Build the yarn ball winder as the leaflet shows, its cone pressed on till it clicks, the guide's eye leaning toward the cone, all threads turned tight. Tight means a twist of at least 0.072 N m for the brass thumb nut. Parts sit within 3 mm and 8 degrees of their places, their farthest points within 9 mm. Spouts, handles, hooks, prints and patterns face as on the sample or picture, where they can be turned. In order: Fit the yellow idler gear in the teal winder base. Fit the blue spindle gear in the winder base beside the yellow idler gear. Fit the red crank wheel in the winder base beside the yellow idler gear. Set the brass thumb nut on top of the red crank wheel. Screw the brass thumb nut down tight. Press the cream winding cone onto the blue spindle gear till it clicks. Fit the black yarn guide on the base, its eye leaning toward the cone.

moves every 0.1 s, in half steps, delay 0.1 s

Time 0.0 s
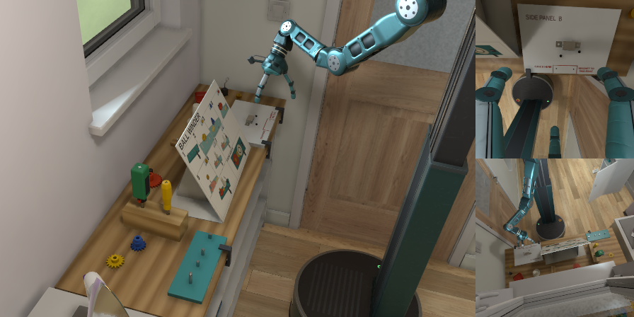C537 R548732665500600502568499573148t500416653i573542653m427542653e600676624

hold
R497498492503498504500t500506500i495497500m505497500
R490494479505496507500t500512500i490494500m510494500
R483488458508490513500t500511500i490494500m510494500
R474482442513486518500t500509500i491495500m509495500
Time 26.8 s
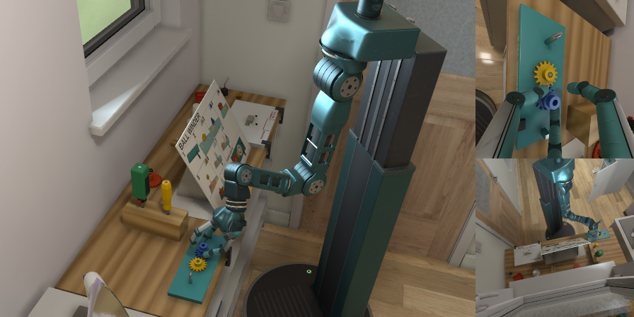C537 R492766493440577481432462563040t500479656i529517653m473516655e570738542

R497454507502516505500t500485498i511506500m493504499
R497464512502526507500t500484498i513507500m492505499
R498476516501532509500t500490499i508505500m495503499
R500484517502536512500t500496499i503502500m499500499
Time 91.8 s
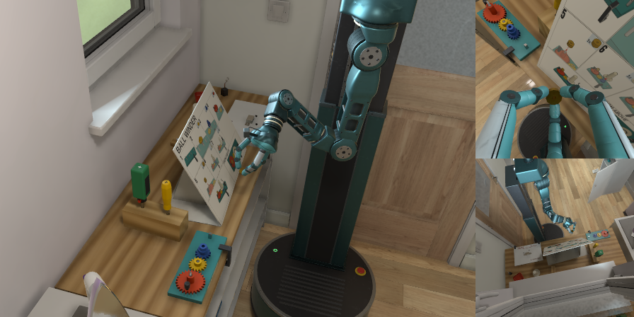C537 R520741550452585478489519598023t500480652i516509653m482510652e601732578

Ri492494496m509490495 B559500501
Ri492494496m509490495 B552500501
Ri492494496m509490495 B542500500
Ri492494496m509490495 B532500500
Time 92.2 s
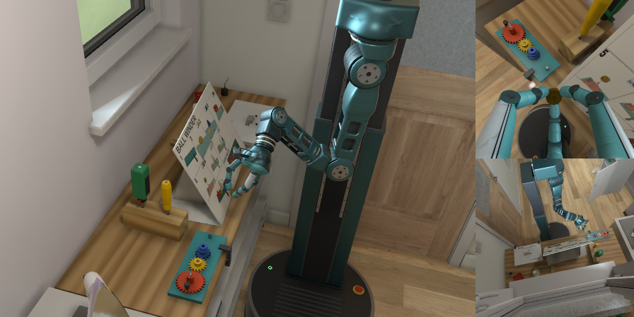C537 R513741525452585479489518598023t500479652i516509653m482510652e594732553

Ri492494496m509490495 B520500500
Ri492494496m509490495 B509500500
Ri492494496m509490495
Ri492494496m509490495
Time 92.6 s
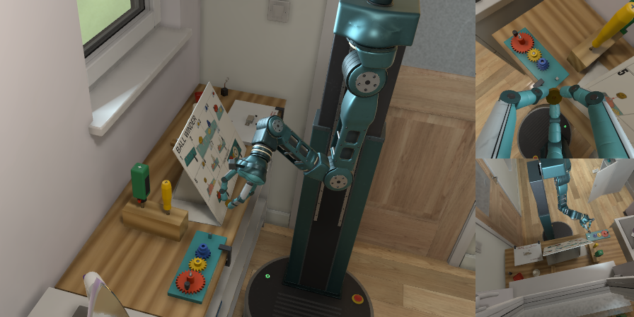C537 R511741515452585479489518598023t500479652i516509653m482510652e592732543

Ri492494496m509490495
Ri492494496m509490495
Ri492494496m509490495
Ri492494496m509490495
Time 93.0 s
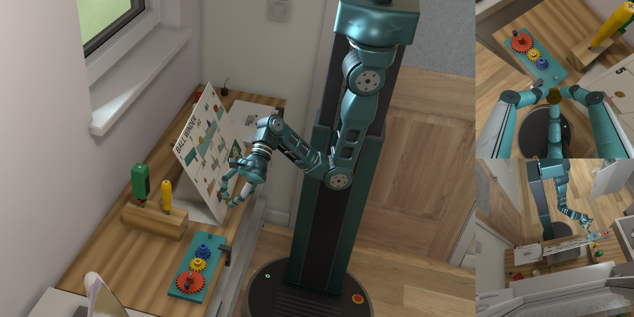C537 R511741516452585478489519598023t500479652i516509653m482510652e592732544

Ri492494496m509490495
Ri492494496m509490495
Ri492494496m509490495
R499500496i492494496m509490495
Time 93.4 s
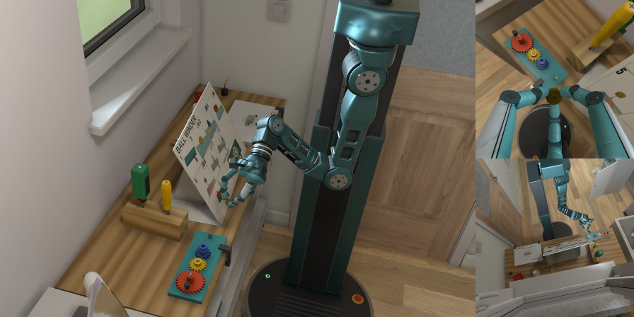C537 R511741516452585478489519598023t500479652i516509653m482510652e592732544

R492504485502498500500i492494496m509490495
R481508469502496498500i492494496m509490495
R469514448503494495500i492494496m509490495
R461518431505494495500i492494495m509490494
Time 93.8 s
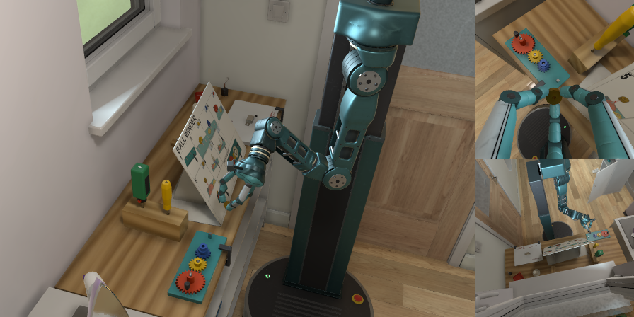C537 R509742513453585478488518598023t500479652i516509653m482510652e589732543

R455520422505492493500i492494495m509490494
R455522418506490489500i493494496m509490495
R450522415510490484500i493494496m509490495
R448522417511492482500i493494496m509490495
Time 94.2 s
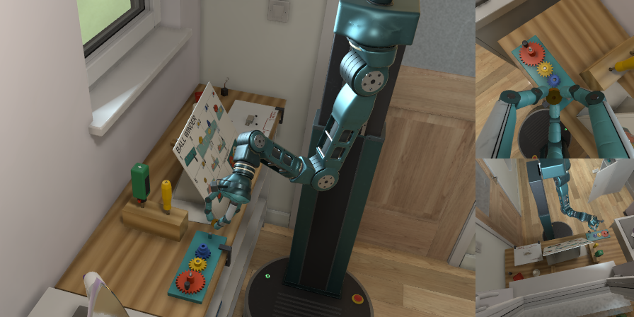C537 R501746499458588480484515598023t500479652i516509652m482510652e576730539

R448518417511492480500i493494496m509490494
R450518417513492480500i493494496m509490494
R457522420515492479500i493494496m509490494
R467526430515494479500i493494496m509490495
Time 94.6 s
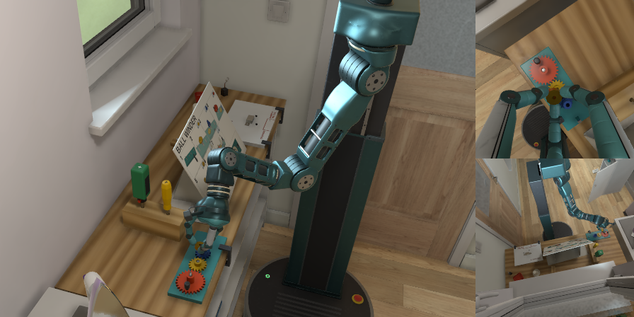C537 R489751479474596487479508597023t500479652i516509652m482510652e557722527

R481528456508496487500i493494496m509490495
R493526483i493494497m509490495
R500516500i493494496m509490494
R502506502t500509496i493494496m509490494
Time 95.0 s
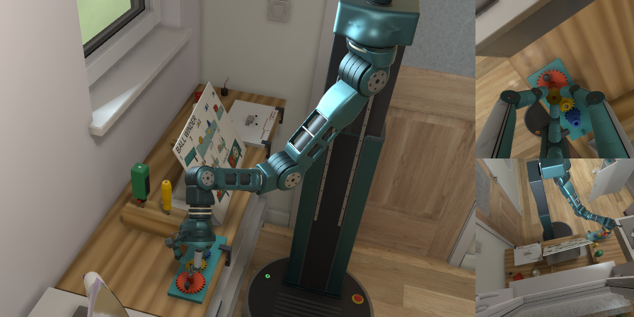C537 R485757468485599493476503597023t500479652i516509652m482510652e547714519

Ri493494496m509490494
R500500500t500508497i493494496m508490495
Ri493494496m509490495
Ri493494496m509490495
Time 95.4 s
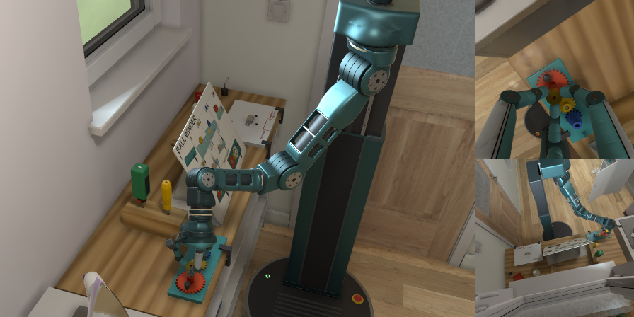C537 R485758469484598493476503597023t500480652i516509652m482510652e548714520

Rt500509497i493494497m508490495
Ri493494496m509490494
Ri493494496m509490494
Ri493494496m509490494
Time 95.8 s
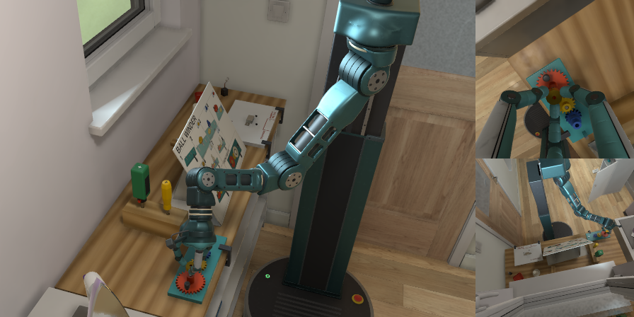C537 R485758469484598493476503597023t500480652i517510652m482510652e548714520

R500502500502500500500t500508496i493494496m508490495
R500508500502500498500i493494496m508490495
R500512500501500496500i493494496m508490495
R498514500502500498500i493494497m508490495
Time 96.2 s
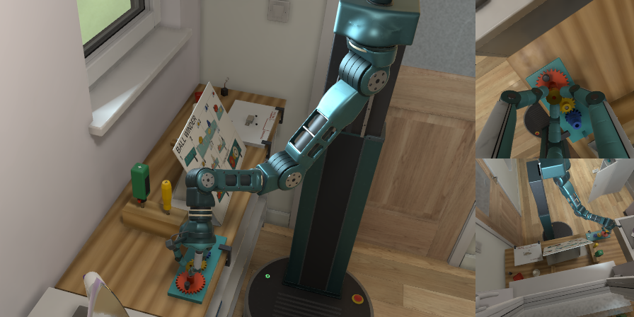C537 R485759469485599494476503597023t500480652i516509652m482510652e547714519

R498516500i493494497m508490495
R500514500i493494497m508490495
R502512500500502500500i493494496m508490495
R502508500500510500500i493494496m508490495
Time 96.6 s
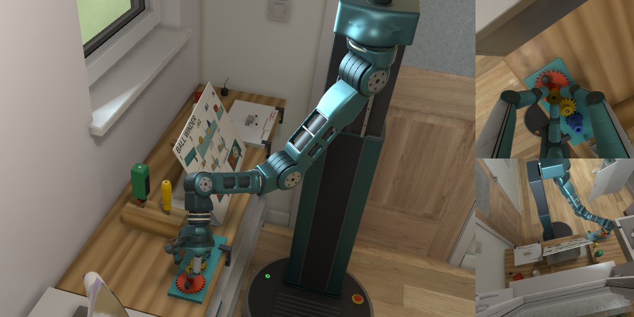C537 R485762469486599494476502597023t500480652i517510652m482510652e547713519

R500504500500522500500i493494496m508490495
R500502500500532500500i493494496m508490495
R502502500500536500500i493494496m508490495
R502502500500538500500i493494497m508490495
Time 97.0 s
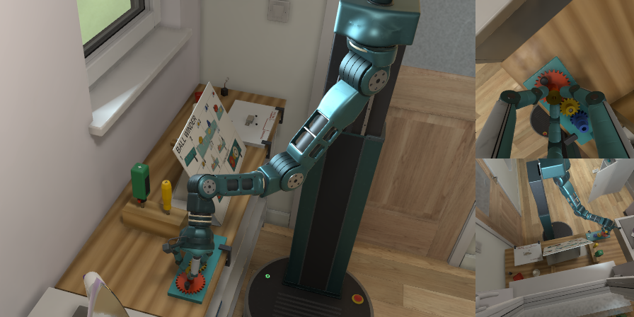C537 R485763469485599496487502599023t500479652i516509652m482510652e549715519

R500502500500540500500i493494496m508490495
R500502498500540500500i493494496m508490495
R502502498500538500500i493494496m508490495
R502502500500538500500i493494497m508490495
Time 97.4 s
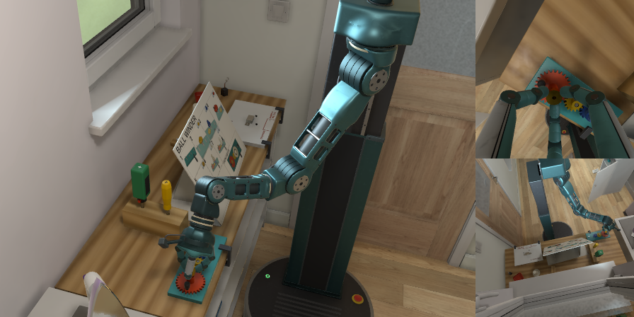C537 R485763469485599501520502598023t500480652i516509652m482510652e553717519

R500502498500538500500i493494496m508490495
R500502498500530500500i493494496m508490495
R500502500500520502500i493494496m508490495
R500498500500512502500i493494497m508490495
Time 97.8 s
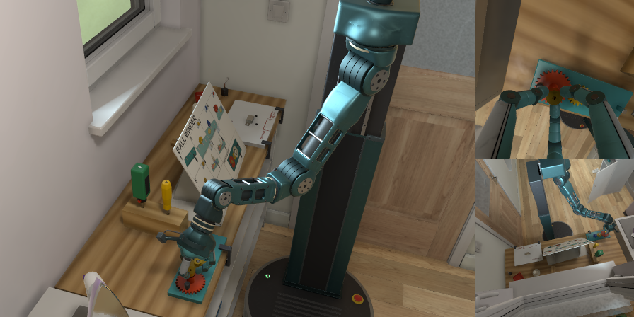C537 R485763469486599504544502590023t500480651i517510652m482510652e555718518

R500496500i493494497m508490495
R500492500i493494497m508490495
R500490500t500509496i493494496m508490495
Ri493494496m508490495
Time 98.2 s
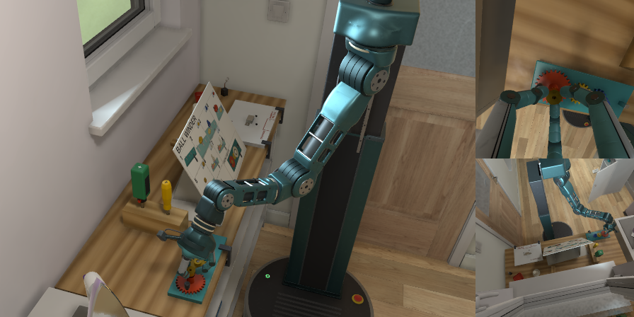C537 R485762469486599505549502587023t500479652i517510652m482510652e556718517

Ri493494496m508490495
R500490500500500500500i493494496m508490495
Ri493494496m508490495
Ri493494496m509490495
R502492500i493494496m509490494
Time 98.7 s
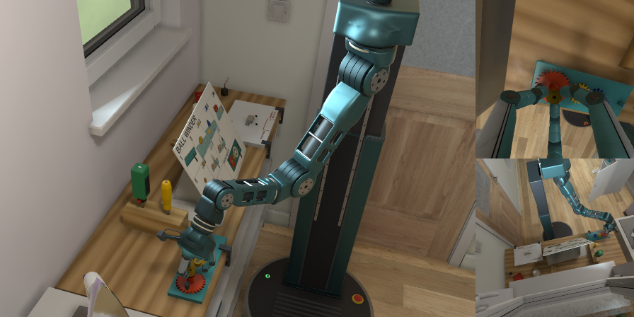C537 R485762469486599506549502587024t500480652i516509652m482510652e556718517

Rt500507497i495495497m507492496
R502496500t500502499i498498499m502497499
R500500500t500499500i501500500m499500500
R500502500497500492500i501501500m499501500
R498504500494500485500t500498500i502501500m499501500
R496506501493500481500t500497500i502501500m498501500
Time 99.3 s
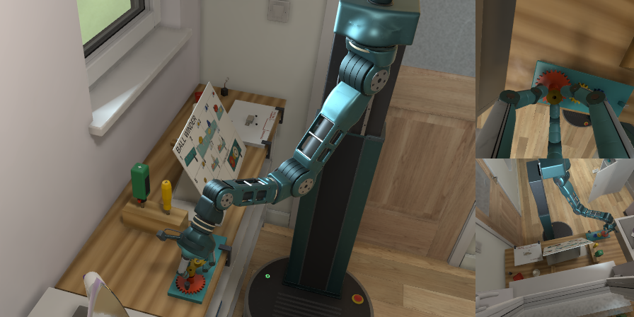C537 R485762469488599505549502587027t500478652i518510653m481511653e555717517

R498506500495498481500t500494500i506503500m495503500
R503502508496498488500t500489501i511506500m491505500
R508500513t500489501i511506500m490506500
R513500516500500498500
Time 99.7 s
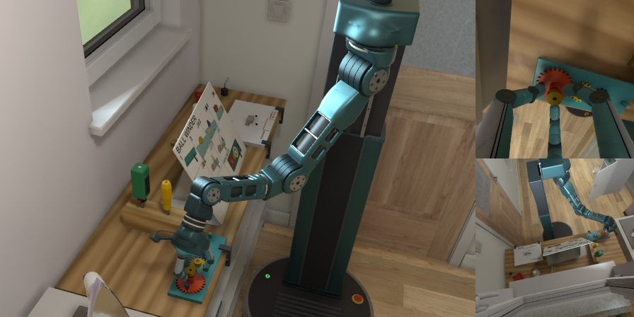C537 R485763469499600501549500587034t500474652i521512653m478513653e550715517

R509498519
R494498527500494500500
R483500535500488500500
R488502542502486500500t500502499
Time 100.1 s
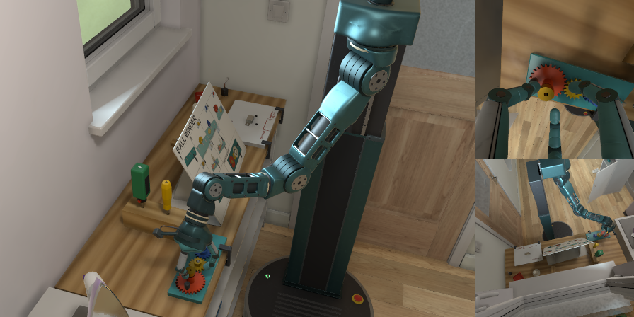C537 R486762473500600500547500588056t500462653i531518653m469518653e551716520

R505502542502484500500
R525500532500484500500t500504499
R541500518500484498500
R541500489500484498500
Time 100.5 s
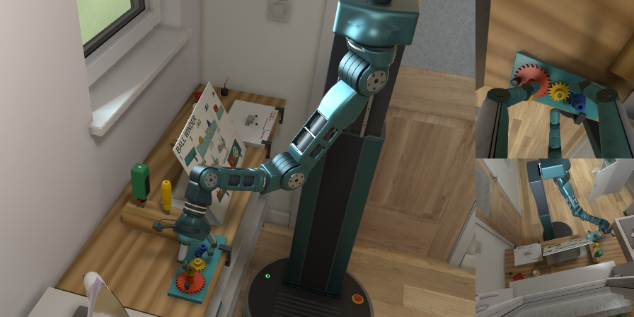C537 R486763482499600500537500593055t500464652i531518653m469518653e552718524

R527500467500482500500
R506500459500484500500t500498500
R486500460500484500500t500496501
R467500469500484500500t500495501
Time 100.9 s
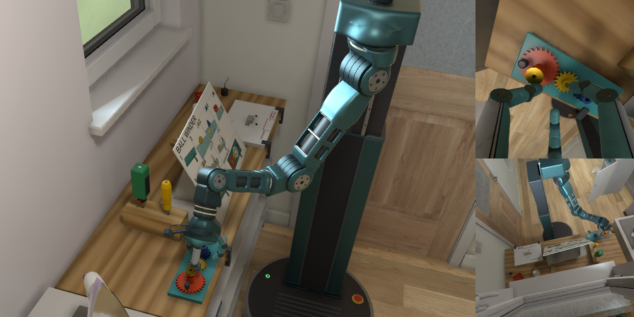C537 R492763477500600500525500597052t500469651i531518653m469518653e554719523

R455500485500486500500t500495501
R452500506500486500500
R459500523500486500500
R473498535500486500500t500501500
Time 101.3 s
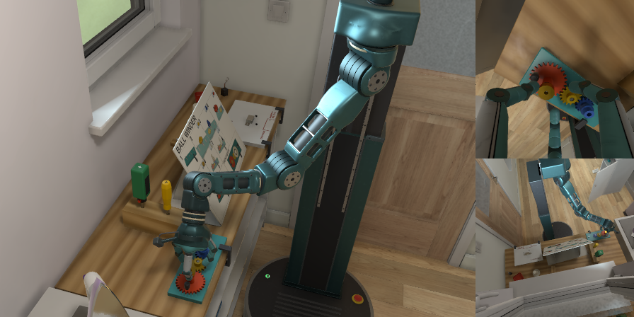C537 R485763473500600501514499599057t500462653i531518653m469518653e546712519

R490500542500484500500t500503500
R514500538500484500500t500504500
R533500529500484500500
R543500503500484500500t500502500
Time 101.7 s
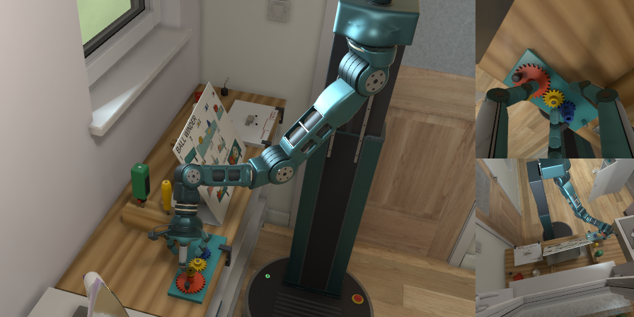C537 R481763481500600500503500600056t500463653i531518653m469518653e543712523

R537500480500484500500
R522502462500484500500t500499500
R501502455500484500500t500497500
R479500459500484500500t500495501
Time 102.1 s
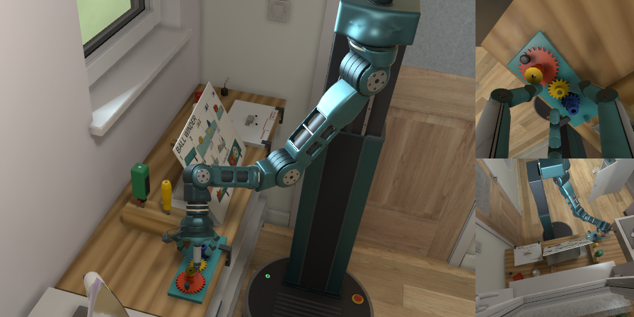C537 R488763480500600500493500600052t500468652i531518653m469518653e547714523

R462498467500484500500t500495501
R453498487500486500500t500498500
R455500507500486500500
R463500524500486500500
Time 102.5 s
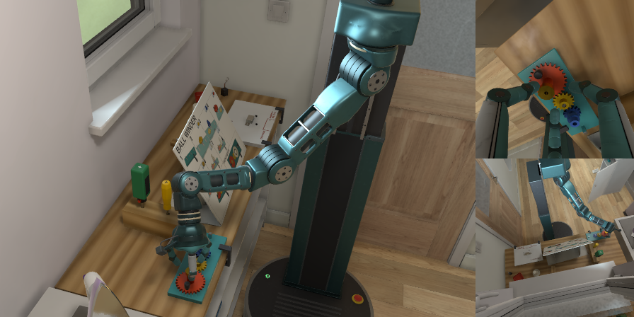C537 R484763473500600501480500598056t500463653i531518653m469518653e539706518

R477498536500484500500t500502500
R500498540500484500500t500504500
R520500537500484500500t500504499
R539502518500484498500t500502499
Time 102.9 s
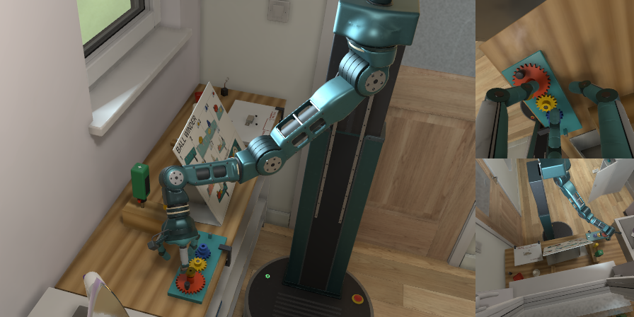C537 R477763479499600500468500595056t500463653i531518653m469518653e533701520

R544500495500484500500
R534500472500484500500
R518500463500484500500t500497501
R505500471t500496502
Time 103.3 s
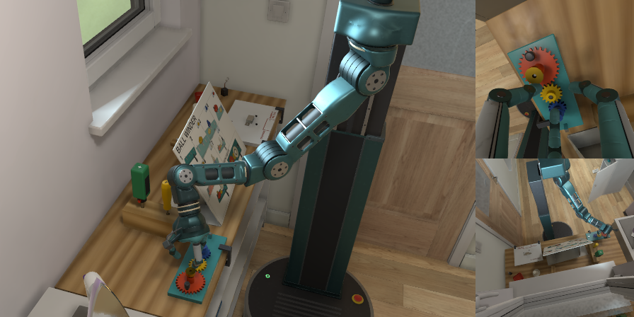C537 R485763480500600500457500590052t500468651i531518653m469518653e538707520

Rt500496502
Rt500497501
hold
hold
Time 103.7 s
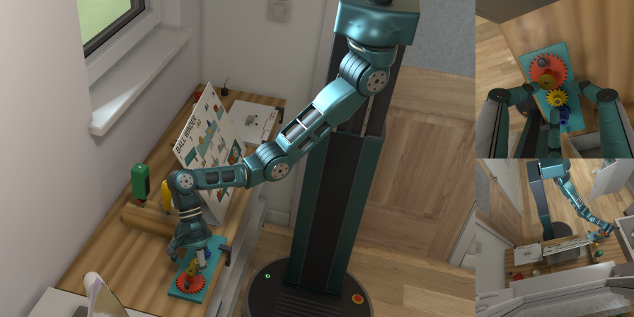C537 R486763476500600500453500588055t500464653i531518653m469518653e538705518

hold
hold
R495502495t500501500
R493502491
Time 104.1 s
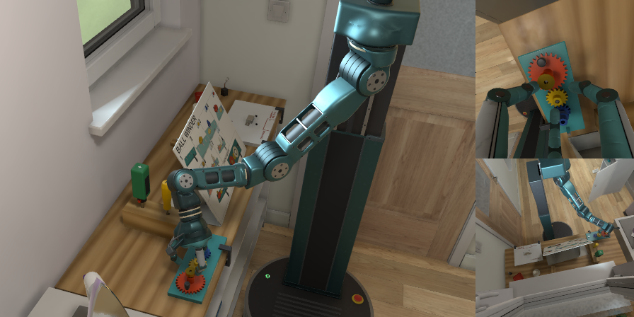C537 R486763476500600500453500588056t500463653i531518653m469518653e538705518

R492502489
R491504491t500502499
R489504492t500503499
R489502494
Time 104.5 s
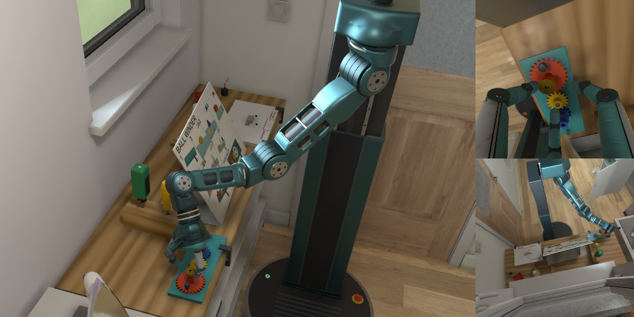C537 R485763474500600500453500588057t500462653i531518653m469518653e536703517

R489502496t500504499
R489502496
R488502498t500505499
R488502500
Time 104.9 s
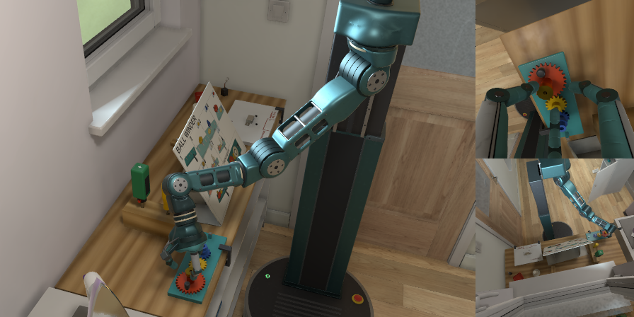C537 R482763472500600500453500588056t500462653i531518653m469518653e534700516

R486502502t500505499
R486502504t500505499
R487500506
R487500510t500506499
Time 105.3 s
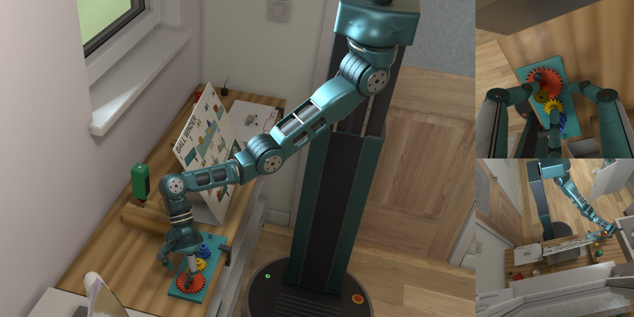C537 R480764472500600500453500588056t500463652i531518653m469518653e531696515

R490500512
R490500512
R490500514502500500500t500508499
R491500518t500509498
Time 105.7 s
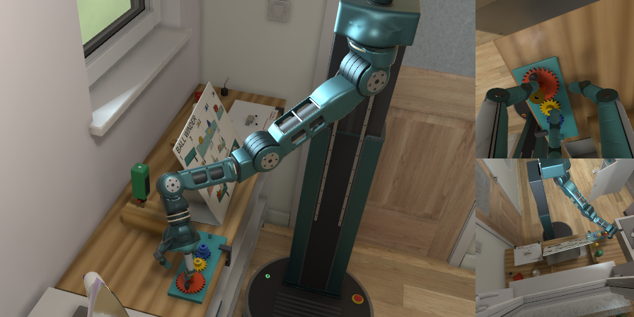C537 R478763473500600500453500588057t500461653i531518653m469518653e529694515

R491502520
R493502521t500511498
R494502523t500513497
R500500500500500500500t500515497
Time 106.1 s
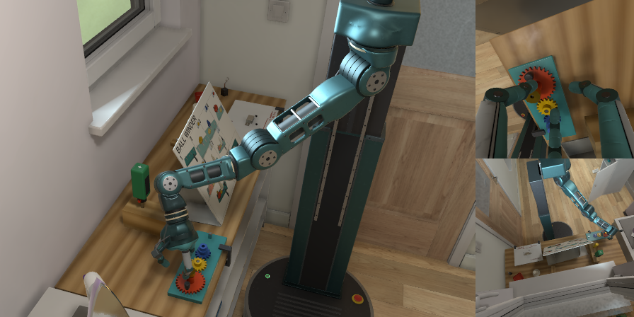C537 R477763474500600500453500588059t500458654i531518653m469518653e528693515

Rt500517496
Rt500515496
Rt500508497
Rt500504499
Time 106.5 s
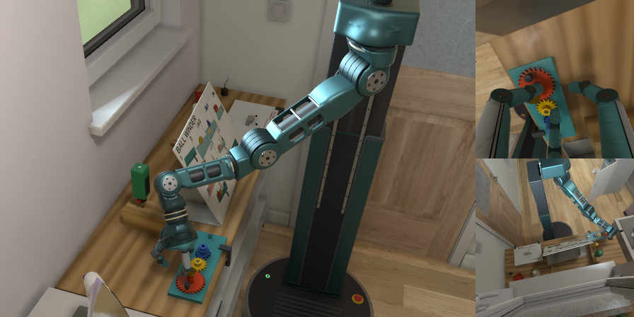C537 R476763474500600499454500589051t500471651i531518653m469518653e528693515

R504500499t500496501
R498498498t500498503i495497500m505497500
R488494498t500496503
R484486499m505497500
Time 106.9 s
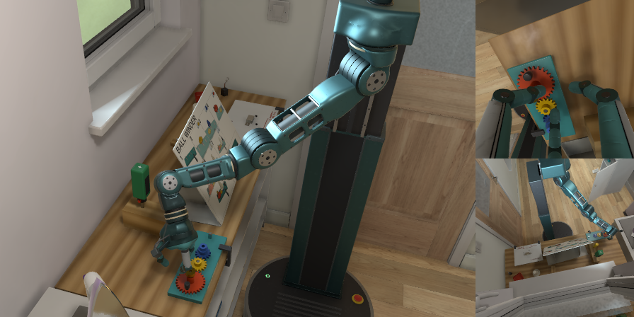C537 R476763474500600500453500589048t500474650i530517653m469518653e528692515

R490478502t500502500i496498499m505497499
R506480497t500499500i499499500m502499500
R528488483t500499500
R545500475
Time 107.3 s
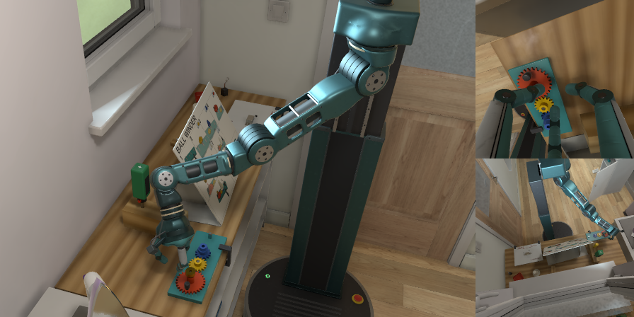C537 R475759474500600500453500588040t500472652i525514652m475514652e526690515

R550508472
R541516477
R520522489
R506522499
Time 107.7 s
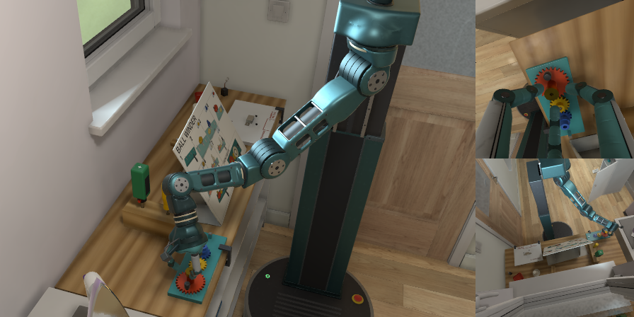C537 R484761468500600500453500588042t500471652i525515653m475514653e535700514

hold
hold
hold
hold
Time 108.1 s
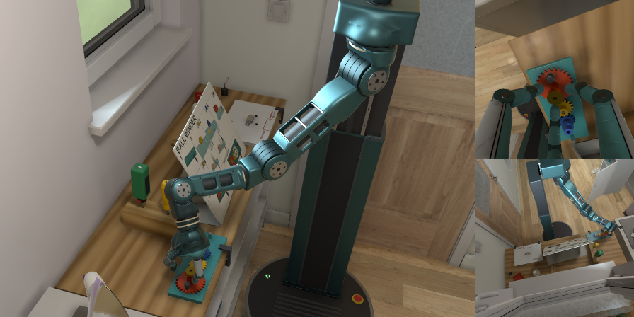C537 R485764468500600500453500588042t500471652i525515653m475514653e535701514

hold
R498500500t500502500i498499500m503498500
Rt500505500i495497500m505497500
R500500500
